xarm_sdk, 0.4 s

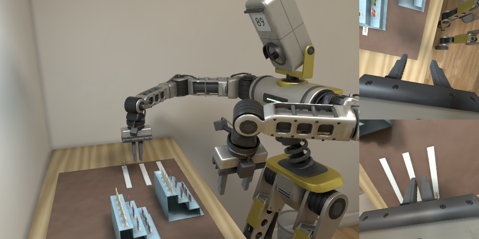R 516 -287 107, 0 1 -100, 99 -17 0, 11. L 444 243 221, -9 -33 -94, -98 18 3, 52. Base. Camera 856 816 605, -41 -86 -29, -90 43 -2
right.set_servo_cartesian([516.0, -287.5, 106.9, 179.9, -0.3, 80.3])
right.set_gripper_position(82)
left.set_servo_cartesian([444.3, 242.6, 220.6, 178.2, -20.0, -99.8])
left.set_gripper_position(404)
base.move(0.0, 0.0, 0.0)

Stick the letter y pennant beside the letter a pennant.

right.set_servo_cartesian([537.3, -398.1, 76.2, 179.7, 0.0, 79.6])
right.set_gripper_position(113)
left.set_servo_cartesian([444.4, 242.8, 220.8, 178.2, -20.0, -99.8])
base.move(0.1, 0.0, 0.0)
